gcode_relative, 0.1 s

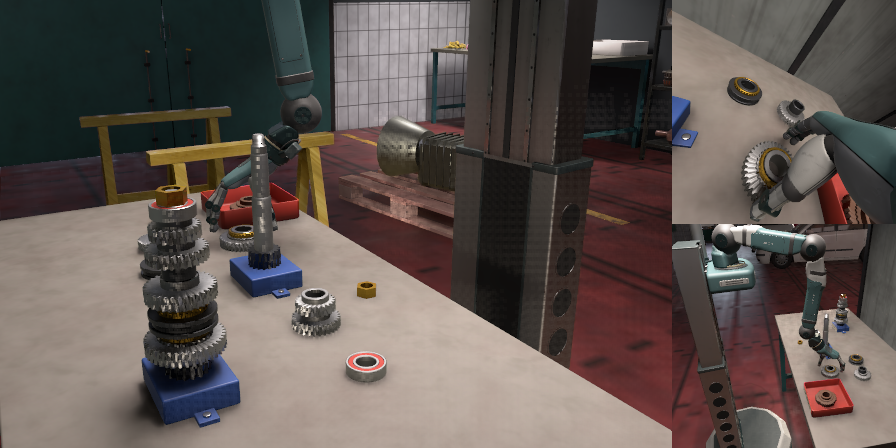R 462 -181 819, 7 10 -99, 80 -60 0, 96, tips 15 -10 123, 21 102 125, 4 103 125. Base. Camera 983 873 1201, -54 -78 -31, -82 58 -2

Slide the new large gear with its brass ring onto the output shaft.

G91 G1 X-0.5 Y-0.6 Z1.9 A1.7 B-1.6 C-3.3 S96.0
M100 (index) 0.0 1.9 -0.1
